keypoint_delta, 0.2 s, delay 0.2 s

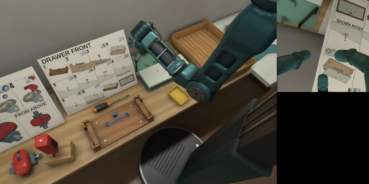R 5 615 612, -36 84 41, -90 -20 -39, 45, tips 0 -31 153, 27 15 153, -27 15 153. Base. Camera 831, 2 85 53, 100 -3 0

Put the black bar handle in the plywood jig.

R532494609523536389512522404i500500500m500500500 B500500500
